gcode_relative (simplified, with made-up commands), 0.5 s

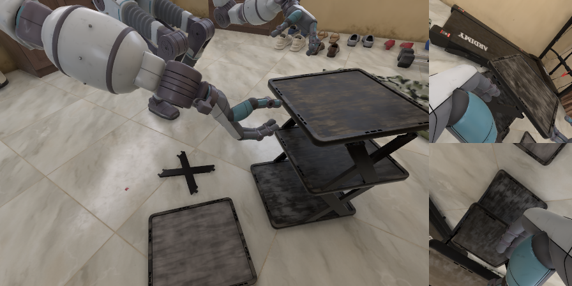R 749 -374 414, 72 70 3, 2 3 -100, 50, tips 22 23 153, 30 93 155, 6 94 154. L 672 7 481, -5 -91 -40, -97 -5 24, 119, tips 21 13 152, 30 -130 154, 6 -130 154. Camera 863 -818 738, -41 60 -69, 85 53 -4

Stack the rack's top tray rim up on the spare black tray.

T1 G91 G1 X44.8 Y18.7 Z1.6 A0.4 B0.2 C-0.8 S34.4
T1 M100 (thumb) 0.2 3.6 0.0
T1 M100 (index) 0.0 -3.4 0.0
T1 M100 (middle) 0.0 -4.1 0.0
T2 G91 G1 X-0.1 Y-0.5 Z0.0
